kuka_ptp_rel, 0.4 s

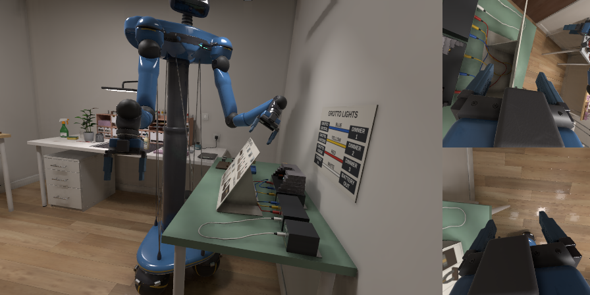R joints 17 18 85 0 -84 5, 592 -375 179, 31 -10 -95, -37 -93 -3, 94. L joints 19 17 102 46 -111 -22, 539 217 306, 22 -64 -74, -46 -73 50, 94. Torso joints 844. Base. Camera 1274 -413 422, -85 49 -20, 48 87 8

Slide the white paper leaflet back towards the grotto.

END
